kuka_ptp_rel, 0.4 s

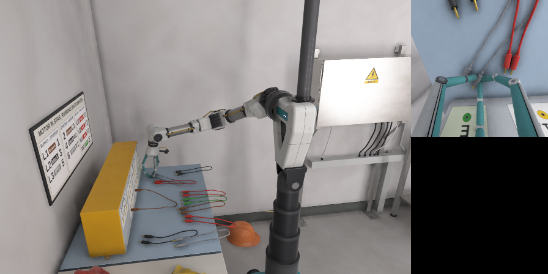R joints 50 48 -53 71 60 -78 -40, 655 -477 862, 15 -2 -99, 55 83 6, 11, tips 0 -14 198, 8 7 198, -8 7 198. Torso joints 463. Base. Camera 477 1030 1675, -10 -93 -36, -99 11 -3

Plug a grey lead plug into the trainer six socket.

PTP_REL {A1 3.21, A2 -2.90, A3 -1.12, A4 -6.26, A5 2.24, A6 -5.72, A7 -3.19}
GRIP(11.7)
SET_thumb({thumb_x 0.0, thumb_y -8.0, thumb_z 2.5})
SET_index({index_x 4.4, index_y 6.4, index_z 1.8})
SET_middle({middle_x -5.1, middle_y 7.1, middle_z 2.0})
